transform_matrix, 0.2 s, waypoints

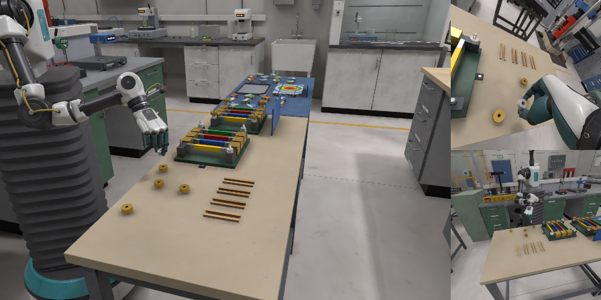R 445 -460 948, 0 0 -100, 52 -86 0, 9, tips 15 30 124, 15 62 125, 7 45 63, -11 43 56, -22 42 51. Base. Camera 448 -1401 1381, 20 88 -43, 97 -23 -1
matrix: 0.855 0.518 0.005 0.445 0.518 -0.855 0.002 -0.460 0.005 0.001 -1.000 0.948; gripper: 0.009; thumb: 0.015 0.030 0.124; index: 0.015 0.062 0.125; middle: 0.007 0.045 0.063; ring: -0.011 0.043 0.056; little: -0.022 0.042 0.051
base: 0.000 0.000 0.000

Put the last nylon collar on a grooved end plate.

matrix: 0.711 0.704 0.002 0.481 0.704 -0.711 0.004 -0.407 0.004 -0.001 -1.000 0.959; gripper: 0.000; thumb: 0.016 0.035 0.123; index: 0.016 0.057 0.124; middle: 0.007 0.045 0.065; ring: -0.011 0.043 0.057; little: -0.021 0.041 0.052
